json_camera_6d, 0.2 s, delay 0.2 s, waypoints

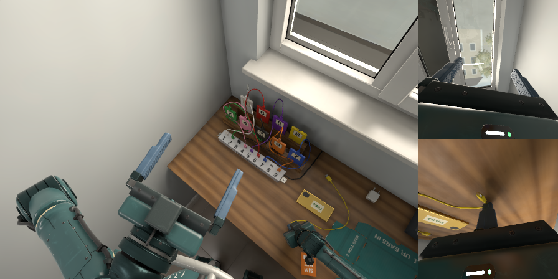R 340 365 1020, -2 7 100, -90 44 -5, 0. L -14 31 367, 46 -79 41, -89 -45 12, 110. Base. Camera 1142, -15 -41 -90
{"right": {"position": [0.340, 0.365, 1.020], "rotation": [0.443, 0.895, -0.048, -0.896, 0.441, -0.051], "gripper": 0.000}, "left": {"position": [-0.014, 0.031, 0.367], "rotation": [-0.085, 0.418, 0.905, -0.886, -0.448, 0.123], "gripper": 0.110}, "base": [0.000, 0.000, 0.000]}

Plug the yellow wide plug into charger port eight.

{"right": {"position": [0.341, 0.366, 1.021], "rotation": [0.444, 0.894, -0.051, -0.895, 0.442, -0.053], "gripper": 0.000}, "left": {"position": [-0.015, 0.031, 0.366], "rotation": [-0.085, 0.418, 0.905, -0.886, -0.447, 0.123], "gripper": 0.110}, "base": [0.000, 0.000, 0.000]}
